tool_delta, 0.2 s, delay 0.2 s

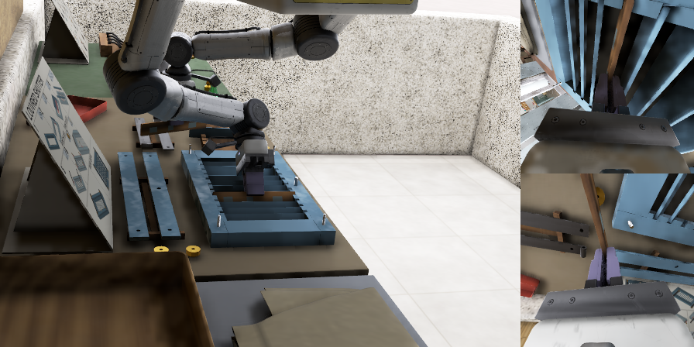R -165 502 1633, 0 100 0, 60 0 -80, 5. L 40 575 1392, 15 76 -63, -18 65 74, 5. Base. Camera 1412, 3 36 93, 100 -9 0

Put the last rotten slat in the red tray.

R500500500500500500496 L501501469500500500495 B500500500
